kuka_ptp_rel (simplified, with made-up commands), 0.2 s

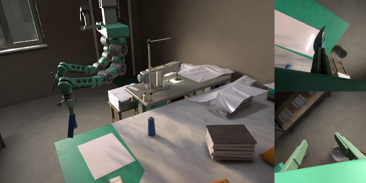R joints -22 6 35 69 127 104 6, 600 -85 976, 49 -18 -85, -34 -94 0, 88. L joints 36 10 59 39 52 -137 38, 455 567 994, 0 0 -100, 38 -93 0, 2. Torso joints 360. Base. Camera 362 1930 1727, -26 -87 -41, -95 31 -6

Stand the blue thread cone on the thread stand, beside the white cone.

R: PTP_REL {A1 -0.30, A2 0.19, A3 -0.11, A4 -0.16, A5 0.01, A6 0.01, A7 0.35}
L: PTP_REL {A1 0.24, A2 0.49, A3 -0.24, A4 -0.17, A5 -0.15, A6 0.01, A7 -0.29}
L: GRIP(4.7)
SET_base({forward -2.1, left 9.1, turn_left 1.27})
